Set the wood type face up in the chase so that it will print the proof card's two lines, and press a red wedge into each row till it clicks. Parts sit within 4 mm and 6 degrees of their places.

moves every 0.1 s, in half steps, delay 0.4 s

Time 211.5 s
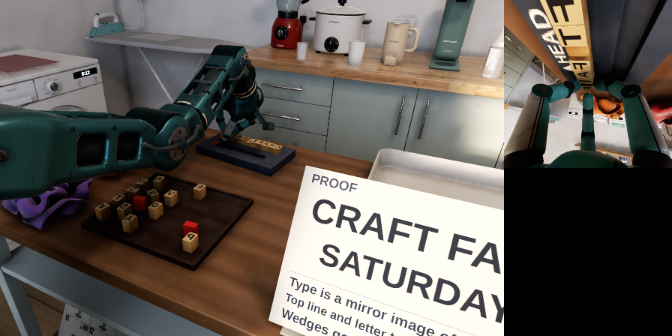C528 R484587472465583542410483459019t500480652i517510652m489507650e461554382

Rt500502499i498498499
Rt500499500i499500500
R500500500i501500500m499501500
Rt500498500i502501500m498501500
R499498502t500498500i502501500m497502500
R499496502t500498500i502501500
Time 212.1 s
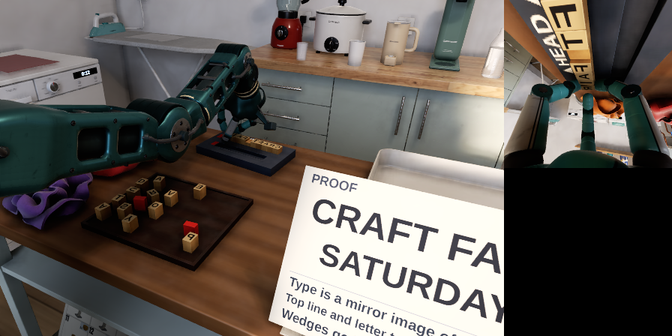C528 R484587472464584541411482459019t500479652i518510652m489507650e462551382

R497492501m496502501
R498488499i501501500m495503502
R500490500m495503502
Rm496503501
Rm497502501
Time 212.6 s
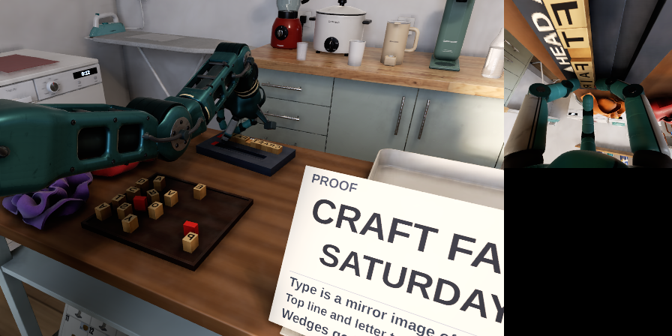C528 R484587472464584541411482459025t500476652i520511652m486508650e462550383

R500500500
Ri501500500
R500494500e500492500
R500484500e500482500
R500470500e500470500
R500460500e500462500
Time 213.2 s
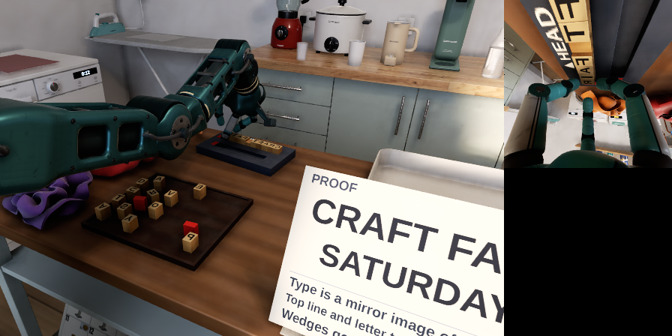C528 R484585472464584541411482459031t500476652i521512652m479512652e462550383

R500450500e502456501
R501452498e502456501
R500456500e500456500
R500458500e500456500
R498456499e500456500
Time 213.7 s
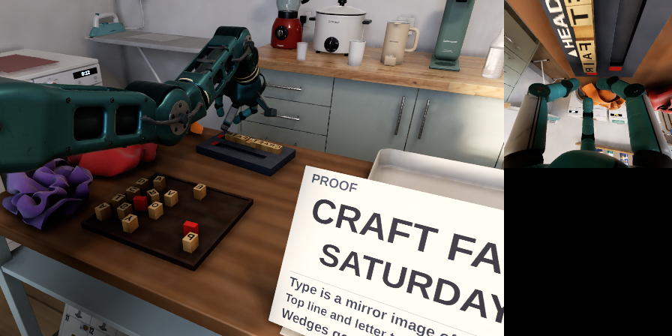C528 R484578472464584541411482459032t500476652i521512652m479512652e462544383

R498456499e500456500
R500458500e500456500
R500458500e502456501
R500458500e500456500
R500456500e500454500
